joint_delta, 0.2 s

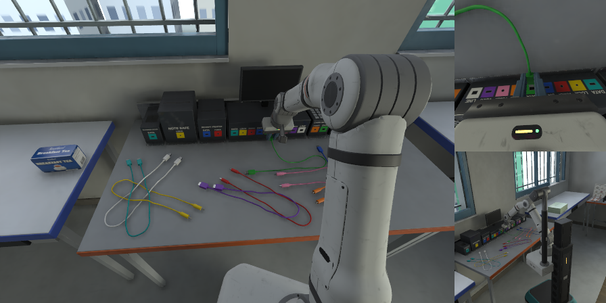R joints -16 30 100 4 30 -8, 650 181 52, 32 13 -94, -36 93 0, 15. Torso joints 391. Base. Head 17 46. Camera 1 174 604, 66 21 -72, 30 -95 0

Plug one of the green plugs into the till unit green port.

R499508489495496504485 B500500500
